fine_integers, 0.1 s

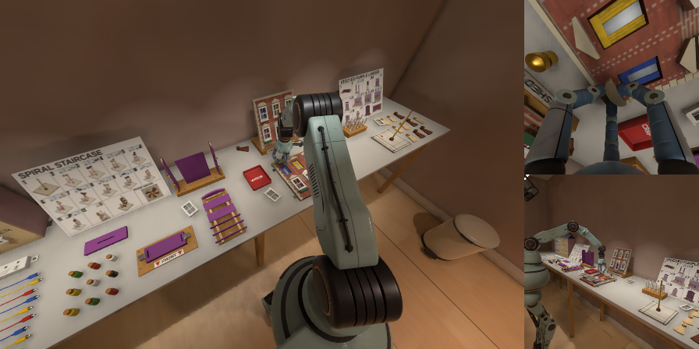R 568 -248 46, 1 0 -100, -52 85 -1, 20, tips 0 -18 146, 16 9 147, -16 9 146. Base. Camera 35 173 745, 55 -31 -78, -49 -87 0
56832,-24824,4618,-8534,30158,-55,2014,0,-1754,14598,1604,857,14660,-1600,924,14556,0,0,0

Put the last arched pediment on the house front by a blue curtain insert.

56835,-24811,4549,-8514,30107,-129,520,0,-1387,14471,800,245,14253,-1224,934,14421,1,21,0
